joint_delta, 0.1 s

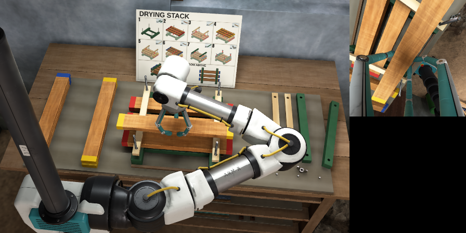R joints 100 66 -78 139 103 -99 -106, 426 -233 162, 0 1 -100, -100 0 0, 45, tips 0 -47 199, 14 14 197, -14 14 196. Torso joints 283. Base. Camera -348 -327 1302, 59 7 -81, 10 -99 -1

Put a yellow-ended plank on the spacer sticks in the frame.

R456517477518440526489485t500541490i502473495m498474496 B500500500
